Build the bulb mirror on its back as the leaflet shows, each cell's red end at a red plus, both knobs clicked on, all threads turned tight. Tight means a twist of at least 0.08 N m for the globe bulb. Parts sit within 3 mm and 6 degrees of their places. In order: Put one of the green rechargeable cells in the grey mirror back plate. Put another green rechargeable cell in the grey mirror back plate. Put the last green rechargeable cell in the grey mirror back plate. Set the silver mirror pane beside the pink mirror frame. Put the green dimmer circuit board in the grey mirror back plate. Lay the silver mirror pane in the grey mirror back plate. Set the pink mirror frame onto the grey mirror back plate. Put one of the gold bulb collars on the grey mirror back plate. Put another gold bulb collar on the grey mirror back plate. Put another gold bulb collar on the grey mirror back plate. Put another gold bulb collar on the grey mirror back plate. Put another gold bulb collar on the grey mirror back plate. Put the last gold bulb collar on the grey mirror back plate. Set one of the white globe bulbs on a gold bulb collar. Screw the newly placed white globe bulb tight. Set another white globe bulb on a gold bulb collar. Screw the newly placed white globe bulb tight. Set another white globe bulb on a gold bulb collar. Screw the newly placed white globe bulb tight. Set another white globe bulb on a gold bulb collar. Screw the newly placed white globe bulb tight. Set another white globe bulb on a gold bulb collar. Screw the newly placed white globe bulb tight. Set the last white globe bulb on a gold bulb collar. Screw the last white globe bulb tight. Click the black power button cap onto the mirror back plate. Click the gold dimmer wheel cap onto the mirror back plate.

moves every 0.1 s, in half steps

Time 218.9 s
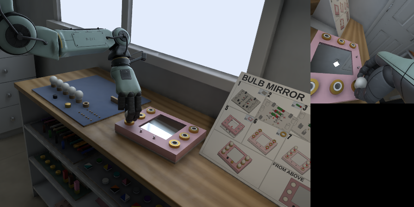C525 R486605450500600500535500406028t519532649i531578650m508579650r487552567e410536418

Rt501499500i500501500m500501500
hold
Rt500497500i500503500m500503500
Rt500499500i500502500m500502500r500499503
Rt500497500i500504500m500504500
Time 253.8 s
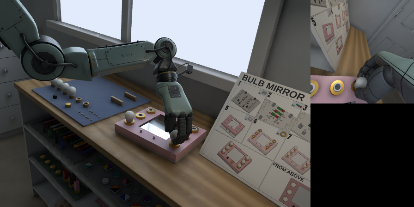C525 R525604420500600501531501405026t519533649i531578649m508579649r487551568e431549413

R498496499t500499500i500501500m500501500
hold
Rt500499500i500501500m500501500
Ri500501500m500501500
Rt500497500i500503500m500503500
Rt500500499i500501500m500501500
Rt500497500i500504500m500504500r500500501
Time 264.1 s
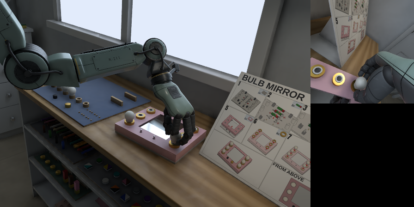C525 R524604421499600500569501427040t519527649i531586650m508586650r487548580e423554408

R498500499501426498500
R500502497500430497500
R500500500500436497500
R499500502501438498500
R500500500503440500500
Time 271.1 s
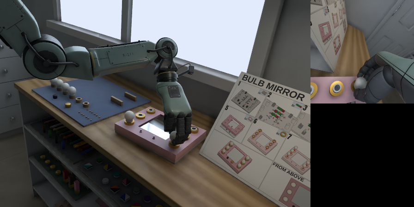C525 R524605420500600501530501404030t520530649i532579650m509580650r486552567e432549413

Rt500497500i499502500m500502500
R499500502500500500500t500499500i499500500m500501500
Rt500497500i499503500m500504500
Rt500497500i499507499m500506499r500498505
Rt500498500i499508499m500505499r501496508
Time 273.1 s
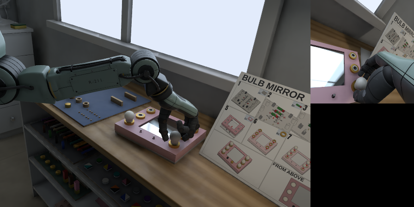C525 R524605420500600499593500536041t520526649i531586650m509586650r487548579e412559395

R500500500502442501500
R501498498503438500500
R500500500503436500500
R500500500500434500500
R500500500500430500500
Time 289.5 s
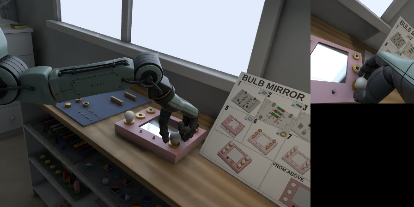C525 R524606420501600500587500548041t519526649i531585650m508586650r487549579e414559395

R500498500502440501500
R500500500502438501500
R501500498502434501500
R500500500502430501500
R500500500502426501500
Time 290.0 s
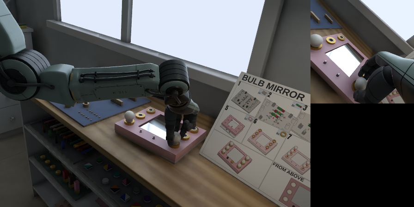C525 R524606420501600500541499591041t519526649i531585650m508586650r487549579e428553391

R500500500499424502500
R500498500499424502500
R500498500500424503500
R500498500500430503500
R500496500502440501500
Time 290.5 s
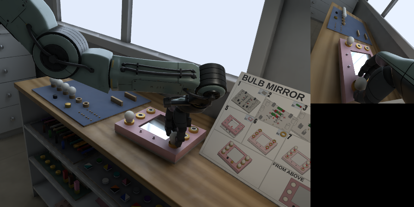C525 R524606420501600501472500596041t519526649i531585650m508586650r487549579e450539391

R499496502500444500500
R499498502499452502500
R500498500499474502500
R500498500
hold
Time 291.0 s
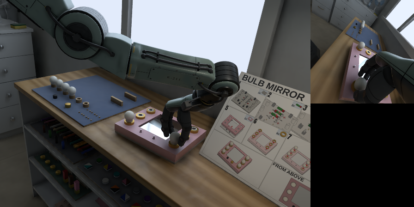C525 R524606420500600501447500585041t519526649i531585650m508586650r487549579e461527394

R500498500500500500500t500502500i500497500m500497500
Rt500505500i500494500m500495500
R500500500i500494500m500495500
Rt500504500i500494500m500495500
Rt500499500i500494500m501495500
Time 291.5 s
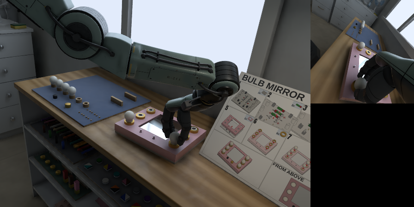C525 R524605420500600501447500585030t519530649i531579650m508580650r487549579e461527394

Ri500494500m501495500
Ri500499500m500495500
R500500500t501506499i500497499m500499499
Rt501513498i499495498m499498498r500500497
Rt501514497i499494498m500497498
R500500500500508500500t501511498r500500496
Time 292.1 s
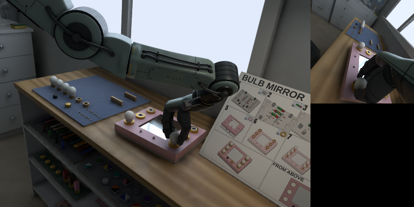C525 R524606420500600501447499585027t519531649i531576650m508577650r487549577e461527394

R500500500500530500500t501511498m500495499r500500497
R500500500500548500500i499493498r500500497
R500500500500556500500r500500497
R500500500500562500500t502513497i499492498m500494498r500501497
R500500500500570500500t502514497i499491498r500501497
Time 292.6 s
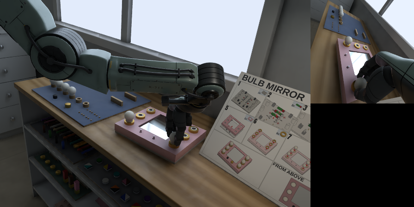C525 R524606420500600500489500599027t519531649i531576650m508577650r487549572e447541391

R500500500500574500500r500501497
R497500500500576500500r500501497
R497500500501576498500
R498500499501574498500
R497500500500570500500m499494497r500501499
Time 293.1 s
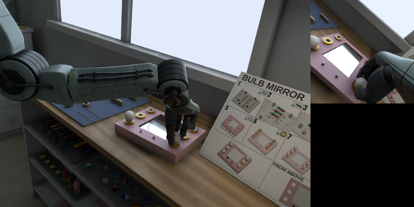C525 R524606420500600501558499581026t519531649i532576651m509577650r487551568e425555392

R499500502498566499500
R499500502498564499500
R499498502498560499500
R499498502498558499500t505514497
R500498500499558502500
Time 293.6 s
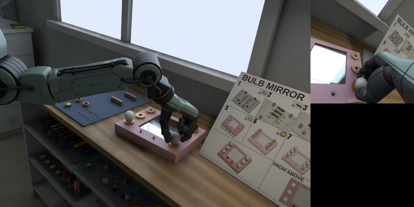C525 R524606420500600501594499533026t517532648i532576650m508578650r487551568e412559395

R500498500499556502500
R498498499497556500500
R498498499497558500500
R498498499498558499500t507513497m500491497
R500498497498562499500
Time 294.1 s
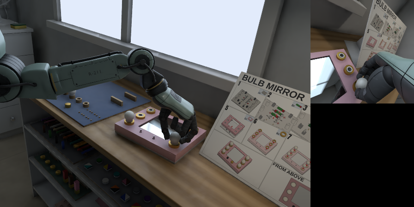C525 R524606421501600501598500480025t518533648i532574650m508580650r487551568e411560399

R499498494499564502500
R498498493497566503500
R498498493497550503500
R497496497499522502500t502512497i498497499m499489496
R495496496t501513497i499497499m499487496
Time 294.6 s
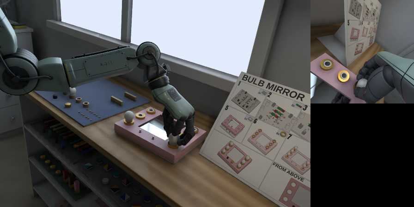C525 R525606421501600501578500438022t522534648i531571649m509580650r487551568e417557405

hold
hold
hold
Rt500508498i499498499m500492497
Rt500502500i500499500m500498500
Rt500499500i500501500m500501500
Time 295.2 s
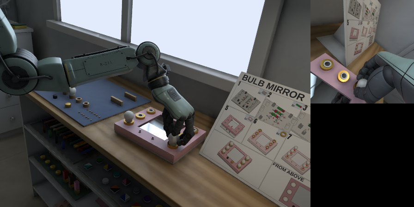C525 R524606421501600501578500438023t522533649i531571650m509580651r487551568e417557405

hold
Rt500499500i500501500
Ri500501500m500501500
Rt499497500i500503500m500503500
Rt498492500i500511500m500507499r500498504
Rt497492500i500515500m500505499r500497507
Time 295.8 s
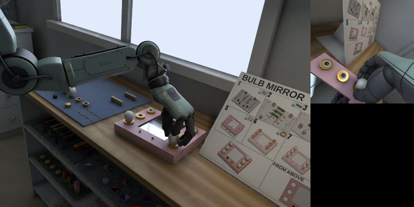C525 R524605420500600501578500438037t521527649i531580650m509586650r487550570e417557405

Rt498496500i499511500m500502499r500497508
Rt499501500i499503500m500499500r500499507
Rr500500505
R500500500500492500500
R500500500500466500500
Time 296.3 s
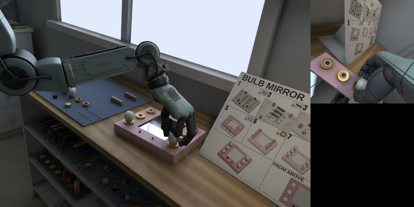C525 R524605420500600501582500443041t520526649i530586650m509586650r487548579e417557404

R500502500500442500500r500500501
R498500499500436500500
R498498499501440498500
R500500500501440498500
R500500500501440498500
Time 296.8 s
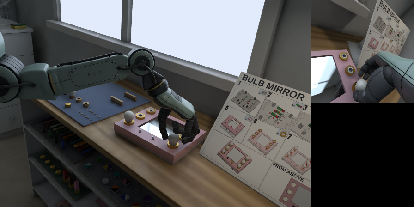C525 R524605420500600500600500499041t520526649i530586650m509586650r487548580e411560398

R500500500501442498500
R500500500501448498500t499500500
R501500498500468500500
Rt499501500
R500500500
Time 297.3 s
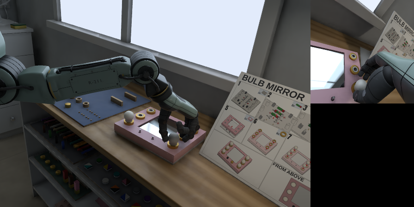C525 R524605420500600500596500529042t520525649i530586650m509586650r487548580e412559395

Ri500499500m500497499
Ri500496500m500494499
Ri500496500m500494500
Ri500496500m500495500
Ri500496500m500495500
Ri500496500m500495500
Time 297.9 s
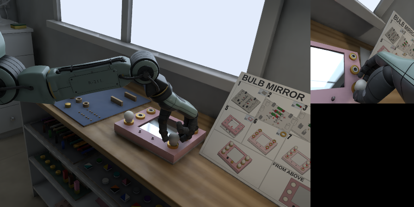C525 R524606420500600500596500529035t520525649i530581650m509578650r487548580e412559395

Ri500495500m500495500
Ri500495500m500495500
Ri500495500m499500500
Ri500495500
Ri500495500
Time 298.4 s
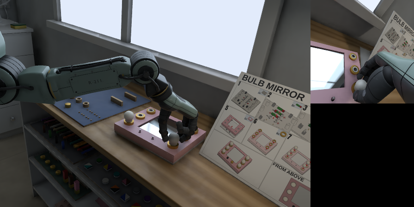C525 R524605420500600500596500529030t520525649i530573650m508576650r487548580e412559395

Ri500495500
Rt500506499i500499499m500498499
Rt500511498i500498498m500496498r500500498
Rt501515497i499496498m500494498r500500496
Rt501515497i499494498m500494498
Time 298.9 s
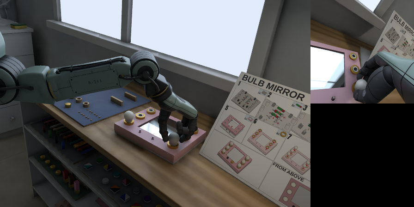C525 R524606420500600500596500529027t520528649i531572649m508575650r487548578e412559395

R502498501501504498500t500511498i499496499m500495499r500500496
R502498501500524500500t500513498i499495499m500495498r500500497
R500498500500546500500t501514498m500494498r500500497
R500498500500556500500t503516497i499494498m500493497r500501497
R500498500500558500500t506514497i499495498r500501497
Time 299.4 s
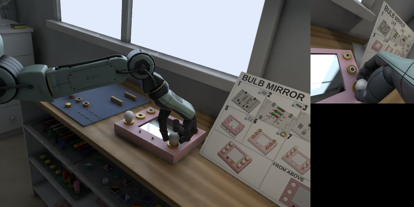C525 R524606421500600501600500500025t516529649i531570650m508577650r487549572e410560397

R501498498500560500500t506514497m499491496r500501497
R500498497500562500500m499489496r500501497
R498498496499554502500
R498498496499530502500i499497499m499487495r500501498
hold
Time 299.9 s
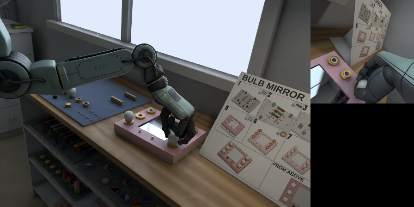C525 R525606421501600501589500454021t521532648i530567648m509578650r487550568e414558402

R497496495499502502500
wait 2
R497498497
Rt500507499i500499500m499493498r500501500
Rt500501500i500499500m500499500r500501500
Rt500499500i500501500m500501500r500499500
Rr500499500
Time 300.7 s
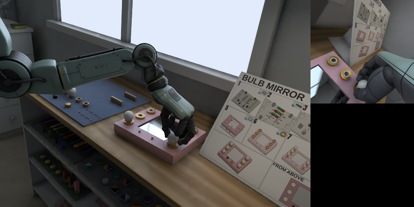C525 R524606421500600500588500453023t521531649i530567649m509579651r487551568e414558402

Rt500499500i500501500m500501500
Rt500499500i500501500
Rt500495500i500505500m500504500
Rt499492500i500514500m500507499r500499505
Rt499494500i500519500r500498507
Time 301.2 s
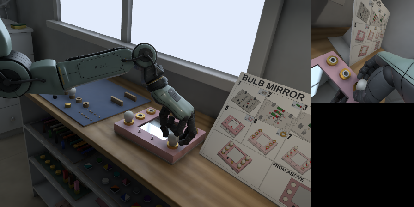C525 R524606420500600500588500453038t521524649i530578649m509585650r487550570e414558402

Rt499498500i500513501m500503499r500498509
Rt499502500i500504501r500499507
Rt499503500
R497500497r500500502
R489500491t500502500r500500501
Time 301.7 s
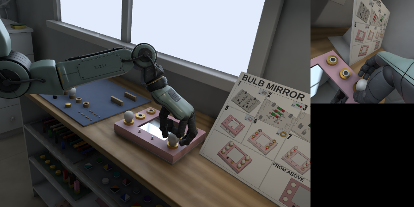C525 R524606420500600500589500453041t519526649i530586650m509586650r487548579e414558402

R488500490500488500500
R494500495500464500500
R498500499500446500500
R498500499500442500500
R501500498501442498500
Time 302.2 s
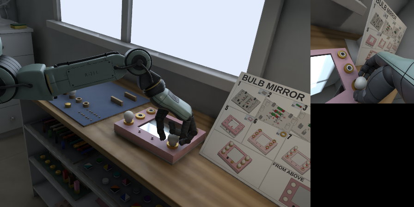C525 R522606419500600500600500493040t520527649i530586650m509586650r487548579e409560398

R500500500501442498500
R500500500501444498500
R500500500500464500500
R500500500502486501500
R500500500
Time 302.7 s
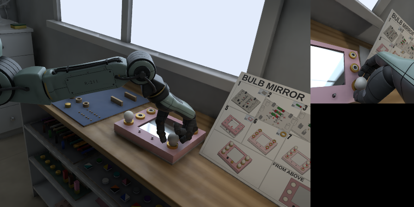C525 R522606419500600500596500527040t520527649i530586650m509586650r487548579e410560395

Rm500499500
Rt500504500i500496500m500495500
hold
Rt500504500i500495500m500495500
Rt500504500i500495500m500495500
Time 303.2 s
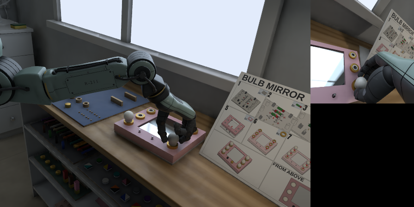C525 R522606419500600501596500526031t520531649i530581650m509581650r487548579e410560395

Rt500504500m500498500
Rt500499500i501500500
Rt500504499i500498500m499497499
Rt500510498i499496499m499494498r500500497
Rt501514496i499493498m499493497r500500496
R500500500500502500500t501513497m500493497
R500500500500520500500t501513497i499493498m500492497r500500497
R500498500500544500500m500492498r500500497
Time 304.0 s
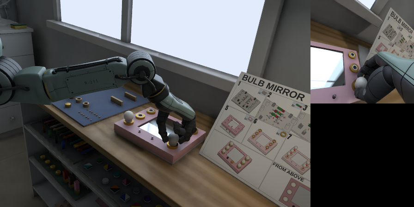C525 R522606419500600501598500520027t519533648i531578650m508579650r487548575e409560395

R500498500500556500500r500500497
R498498499498558499500t505513497r500501497
R498498499498560499500t507513497r500501497
R500498500500562500500
R500496500499558502500t509513497r500501497
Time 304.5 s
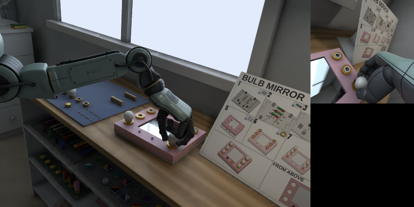C525 R522606419500600501594500465025t515534648i531578650m508578650r487549570e410560400

R500496500499536502500
hold
Rt510513497i498492498r500502499
R500496503
Rt507510498i499494498m500496498
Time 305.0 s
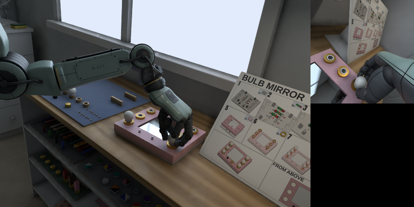C525 R522606418500600500587500451025t516534648i531579650m508577650r487552568e413559402

Rt502503500i500498500m500499500r500499500
Rt499500500i500501500m500501500r500498501
Rt500499500
Ri500501500m500501500
Rt501499500
Rt501497500i500503500m500503500
Rt502494500i500505500m500507499r500499503
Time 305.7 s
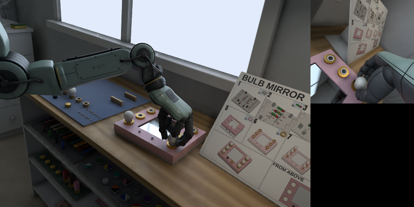C525 R522606419500600501587500451031t515531648i531582650m508580650r487550568e413559402

Rt503494500m500508499r500499507
Rt503497501m500504500
R498500499500496500500t502500500i499500500r500500507
R498500499500474500500m500499500r500500505
R500500500500452500500t501501500m500499500
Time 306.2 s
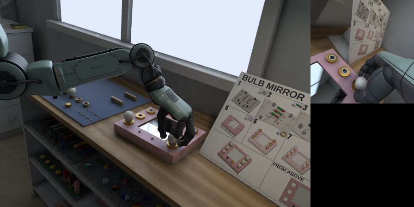C525 R522606419500600500591501458040t519527648i531585650m508587650r487549578e412559401

R500500500501442498500
R500490497501452498500
R501472498
R495458506500496500500t500496500i500504500m500503500
R483450515m500504500
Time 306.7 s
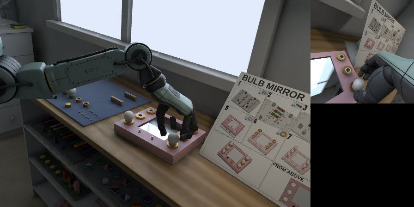C525 R522600419500600500599500489041t519526649i530586650m508586650r487549579e409560398

R466454529500500500500
R443466549
R427478562
R423486566
R422492568
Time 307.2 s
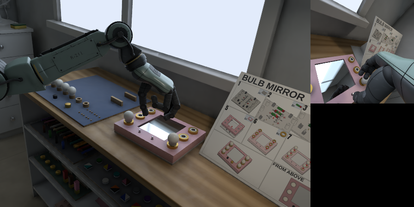C525 R506591433501600500599499489048t519523649i530589650m508590650r487549579e400562399

R422494568
R423496566500492503500
R423498566500478503500
R422500568502468501500
R423500566502464501500
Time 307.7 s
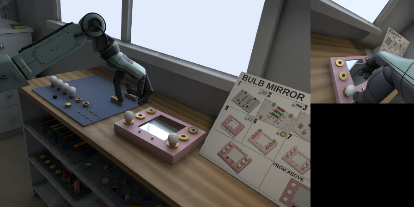C525 R484590452501600500600499504048t519523649i530589650m508590650r487549579e390563397

R423502566500464503500
R425504568500464503500
R425506568502464501500
R423506566502462501500
R423506566502462501500
